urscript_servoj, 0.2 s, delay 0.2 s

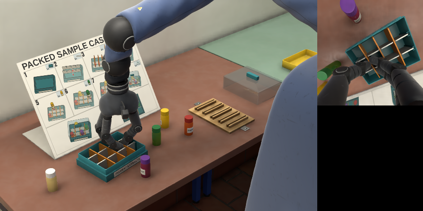R joints 110 -6 -107 96 -70 16 116, 637 264 43, 3 -1 -100, 25 97 0, 4, tips 0 -9 175, 15 6 175, -15 29 178. Torso joints 551. Camera -566 768 916, 77 -40 -50, -47 -88 -2
servoj([1.9172, -0.1011, -1.8717, 1.6708, -1.2196, 0.2793, 2.0225])
rq_move(249)
set_thumb([0.000, -0.009, 0.175])
set_index([0.015, 0.006, 0.175])
set_middle([-0.015, 0.029, 0.178])
set_torso([0.551])

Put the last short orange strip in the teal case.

rq_move(209)
set_thumb([0.000, -0.022, 0.176])
set_index([0.015, 0.018, 0.178])
set_middle([-0.015, 0.039, 0.178])
